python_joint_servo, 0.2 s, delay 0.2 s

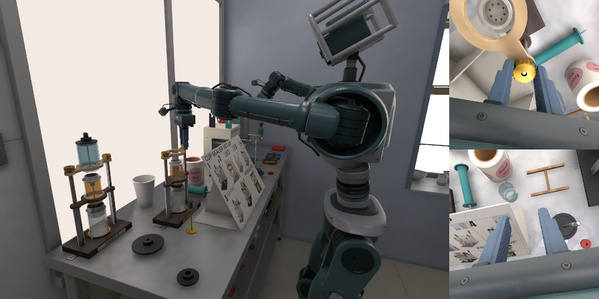R joints 125 83 -101 130 -97 81 47, 420 -327 362, 57 0 -82, 1 -100 1, 35. L joints 97 -1 -90 38 -86 96 86, 600 27 279, 0 0 -100, 72 -69 0, 26. Torso joints 493. Base. Camera 113 872 508, 34 -91 -26, -94 -35 0
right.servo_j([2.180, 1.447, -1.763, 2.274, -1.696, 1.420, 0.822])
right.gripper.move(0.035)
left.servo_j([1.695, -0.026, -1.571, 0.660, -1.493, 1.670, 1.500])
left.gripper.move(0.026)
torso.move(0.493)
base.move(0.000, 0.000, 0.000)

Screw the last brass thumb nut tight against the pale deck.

left.servo_j([1.700, -0.028, -1.569, 0.655, -1.491, 1.676, 1.499])
left.gripper.move(0.041)
